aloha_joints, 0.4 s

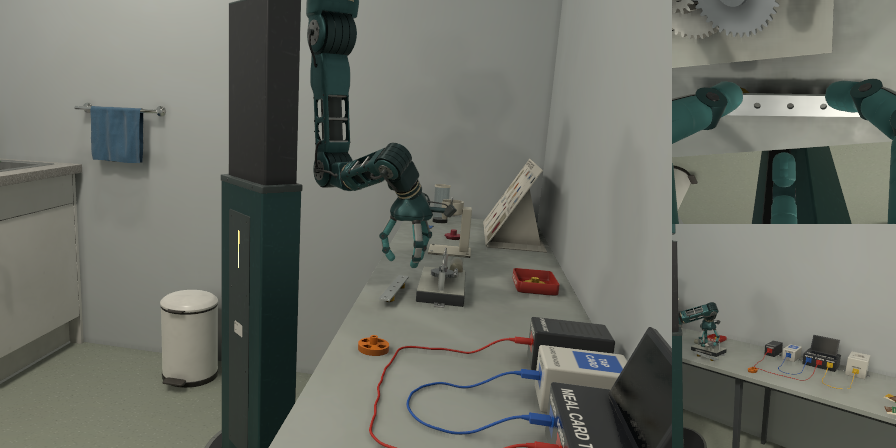R joints 94 0 109 43 -111 94, 132 -285 95, 0 0 -100, -99 -13 0, 64, tips 0 -41 153, 35 20 153, -35 20 152. Torso joints 782. Base. Camera -788 -1301 453, 56 80 -21, 83 -56 4
[1.633, 0.000, 1.894, 0.744, -1.936, 1.639, 0.43, 0.000, -0.041, 0.153, 0.035, 0.020, 0.153, -0.035, 0.020, 0.152, 0.782, 0.000, 0.000, 0.000]

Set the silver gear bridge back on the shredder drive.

[1.699, -0.040, 1.747, 0.703, -1.839, 1.466, 0.46, 0.000, -0.042, 0.152, 0.037, 0.021, 0.153, -0.037, 0.021, 0.152, 0.782, 0.000, 0.000, 0.000]
